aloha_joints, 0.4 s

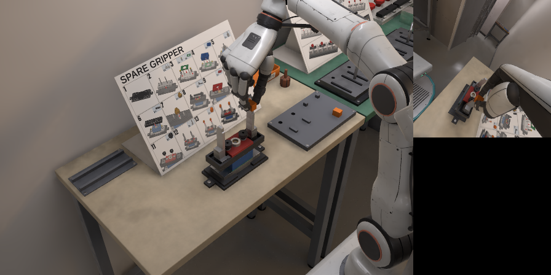R joints 15 6 83 -9 126 -148, 504 6 203, 0 0 -100, -5 100 0, 2, tips 22 50 176, 22 83 179, 10 64 89, -15 61 79, -31 60 72. Torso joints 345. Base. Camera -169 690 942, 58 -46 -67, -65 -76 -4
[0.263, 0.107, 1.457, -0.149, 2.193, -2.591, 0.02, 0.022, 0.050, 0.176, 0.022, 0.083, 0.179, 0.010, 0.064, 0.089, -0.015, 0.061, 0.079, -0.031, 0.060, 0.072, 0.345, 0.000, 0.000, 0.000]

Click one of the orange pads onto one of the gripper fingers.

[0.263, 0.106, 1.475, -0.138, 2.172, -2.588, 0.00, 0.023, 0.064, 0.172, 0.024, 0.069, 0.174, 0.009, 0.064, 0.089, -0.015, 0.062, 0.079, -0.031, 0.060, 0.072, 0.345, 0.000, 0.000, 0.000]
